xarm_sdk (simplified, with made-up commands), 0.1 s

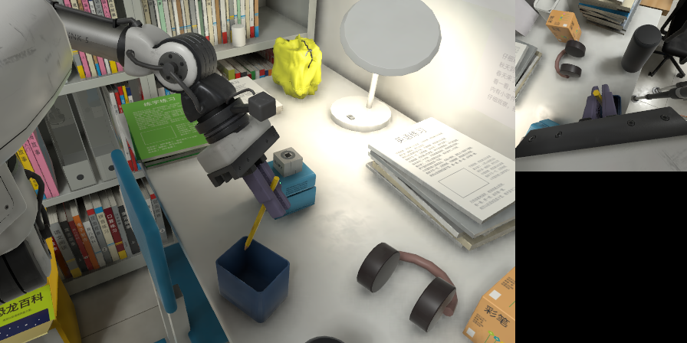R 454 -262 225, -17 -59 -79, -98 20 6, 6. Camera 53 -363 614, 75 24 -62, 29 -96 -2
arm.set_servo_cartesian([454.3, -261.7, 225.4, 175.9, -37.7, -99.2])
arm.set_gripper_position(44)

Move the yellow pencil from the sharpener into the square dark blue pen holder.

arm.set_servo_cartesian([453.6, -262.4, 208.5, 176.0, -37.7, -99.3])
arm.set_gripper_position(1)
